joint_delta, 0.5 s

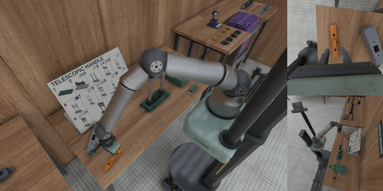R joints -48 64 16 85 -26 35 -24, 341 497 768, 0 0 -100, 98 20 0, 36. Torso joints 585. Base. Camera -45 653 1633, 46 -49 -74, -72 -69 0

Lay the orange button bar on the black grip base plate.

R490558486467492472504500 B500500500
